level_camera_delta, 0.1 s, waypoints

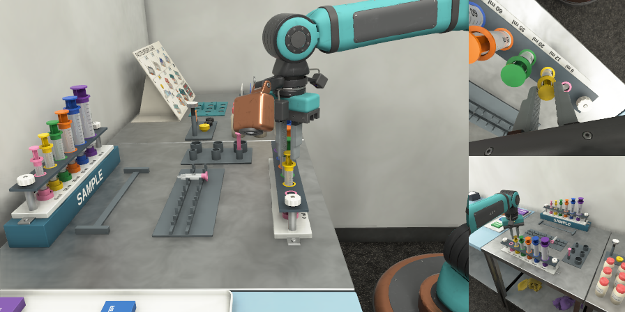R 98 294 774, 0 100 0, 76 0 -65, 20. Camera 430, -1 36 93, 100 4 0

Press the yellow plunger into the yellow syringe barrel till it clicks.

R500500500500498501480
